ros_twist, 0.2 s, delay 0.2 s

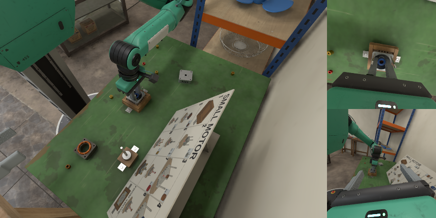R 384 -259 278, 14 99 -7, 90 -10 42, 110. L 397 87 44, 0 0 -100, 0 -100 0, 23. Base. Camera 706 -185 617, -27 42 -87, 84 54 0

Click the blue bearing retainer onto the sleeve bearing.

right_twist: {linear: {x: 0.000, y: 0.000, z: 0.000}, angular: {x: 0.00, y: 0.00, z: 0.00}}
right_gripper: {position: 0.110}
left_twist: {linear: {x: -0.001, y: 0.000, z: -0.022}, angular: {x: 0.00, y: 0.00, z: 0.00}}
left_gripper: {position: 0.000}
cmd_vel: {linear: {x: 0.000, y: 0.000}, angular: {z: 0.00}}
